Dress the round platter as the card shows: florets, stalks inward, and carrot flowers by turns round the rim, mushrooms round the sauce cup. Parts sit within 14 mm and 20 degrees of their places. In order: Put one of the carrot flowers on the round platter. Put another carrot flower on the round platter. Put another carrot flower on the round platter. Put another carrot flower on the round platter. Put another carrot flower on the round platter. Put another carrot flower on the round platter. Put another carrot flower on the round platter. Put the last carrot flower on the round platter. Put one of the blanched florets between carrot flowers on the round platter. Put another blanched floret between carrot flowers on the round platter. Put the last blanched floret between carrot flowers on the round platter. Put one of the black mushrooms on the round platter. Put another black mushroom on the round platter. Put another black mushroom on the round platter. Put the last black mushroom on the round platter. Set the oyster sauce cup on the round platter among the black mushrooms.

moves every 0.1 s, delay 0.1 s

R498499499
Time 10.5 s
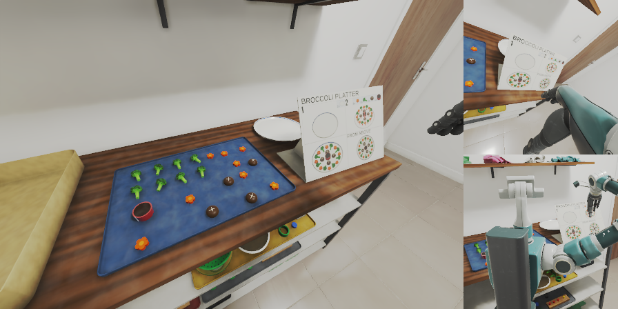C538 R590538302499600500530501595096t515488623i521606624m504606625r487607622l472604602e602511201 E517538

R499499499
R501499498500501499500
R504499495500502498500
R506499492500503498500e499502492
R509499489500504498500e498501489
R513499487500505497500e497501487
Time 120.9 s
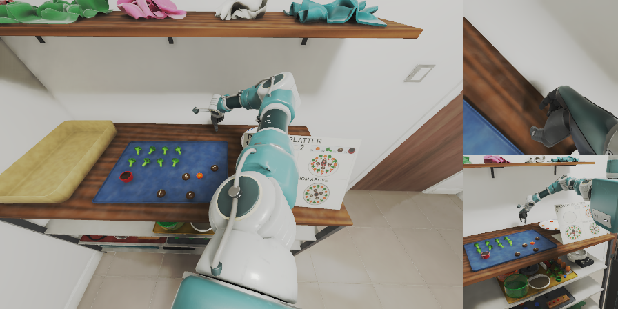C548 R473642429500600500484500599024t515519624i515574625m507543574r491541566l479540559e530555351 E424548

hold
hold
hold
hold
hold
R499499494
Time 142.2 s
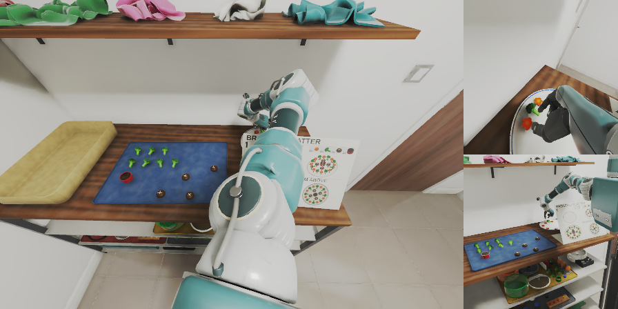C548 R531643431493594533598500521010t515528624i515565625m507543573r490540564l478539559e540551347 E424548

R442495486492471497500
R439499486492470496500
R439499486492469495500
R439500486492469495500
R439500485493470494500
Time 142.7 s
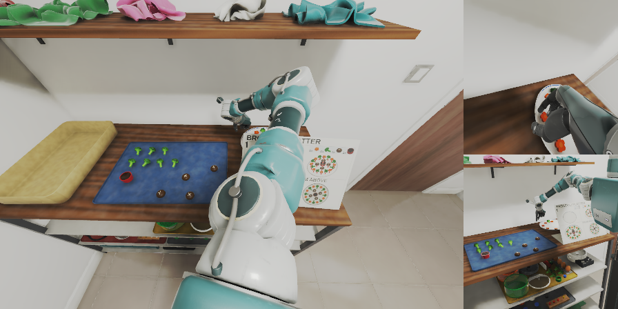C548 R503642425488598515577499564011t515528624i515565625m507543574r490540566l478539560e539551347 E424548

R439499485494470493500
R438499485495470493500
R439499485496470492500
R439500484497470492500
R438499484498470492500
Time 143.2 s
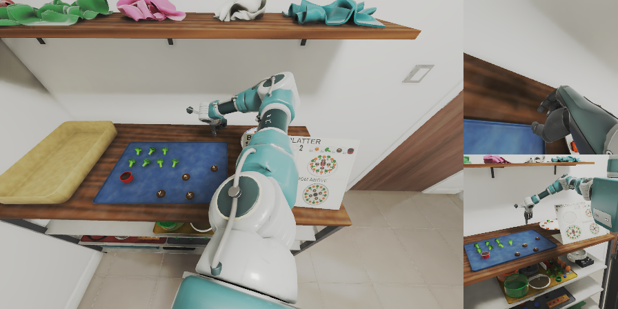C548 R472642417498600501532500595011t515528624i515565625m507543574r490540566l478539560e530555351 E424548

R438499484499469491500
R439499484500469491500
R439499483501470491500
R440499483502470492500
R440500482503470492500
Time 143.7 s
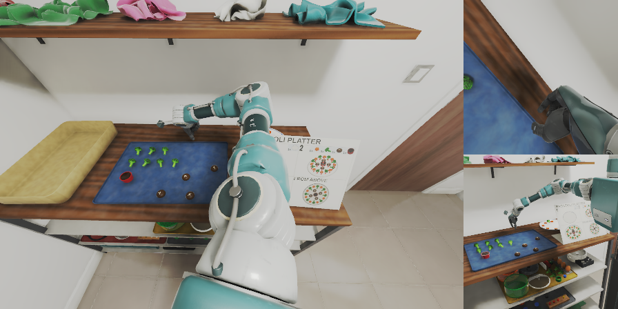C548 R440642408514599503477500597011t515528624i515565625m507543574r490540566l478539560e515562354 E424548

R440501483505470492500
R439503482505469492500
R440505482506469493500
R442506482507470494500
R446506483507472495500e462509492
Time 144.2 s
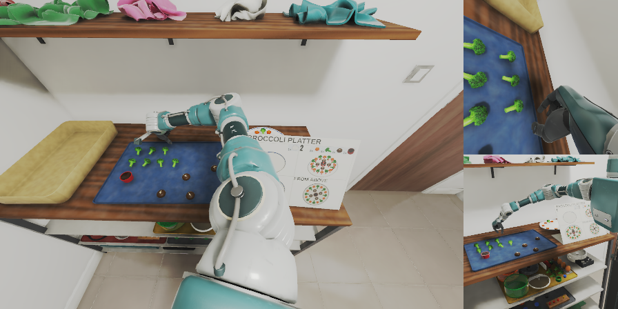C548 R405645400521595524425500566011t515528624i515565625m507543574r490540566l478539560e491571353 E424548

R452506485506475496500
R463505489506481498500
R475506491504486499500
R487504494502492499500
R495502497501496500500
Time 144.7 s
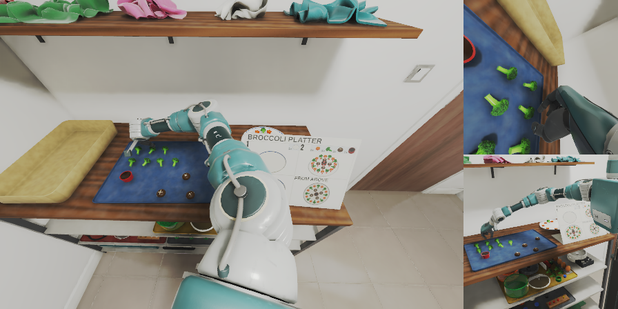C548 R388647395516591537408501540011t515528624i515565625m507543574r490540566l478539560e479573349 E424548

hold
R501500499
hold
hold
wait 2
R499500498t500498500i500503500
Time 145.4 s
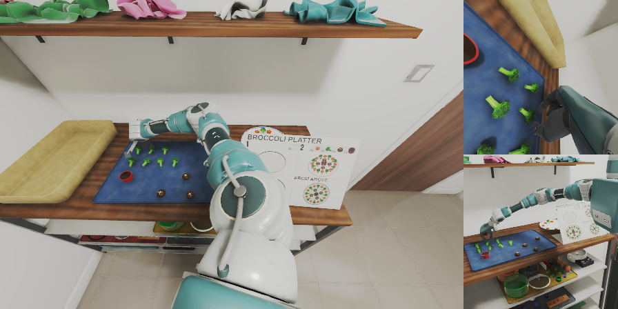C548 R387648395516591537408500538011t515528624i515565625m507543574r490540566l478539560e478574349 E424548

R497503498
R495508498t500498500
R494513498
R496516498
R499517498
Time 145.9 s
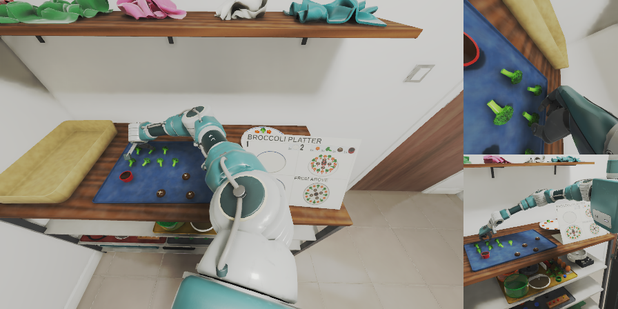C548 R384653395516592537408500538014t515526624i515568625m507543574r490540566l478539560e474577347 E424548

R501514499
R501510498
R501505498
hold
hold
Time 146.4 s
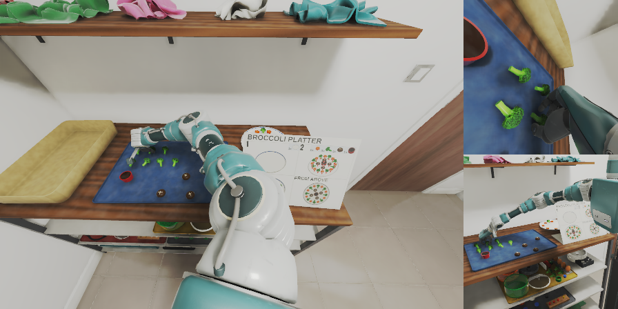C548 R384658395516591537408500539015t515526624i515568625m507543574r490540566l478539560e472580345 E424548

Rt500505500i499496500
hold
Rt500505500i500496500
Rt501505500i501495500
Rt501504500
Rt501505500i501495500
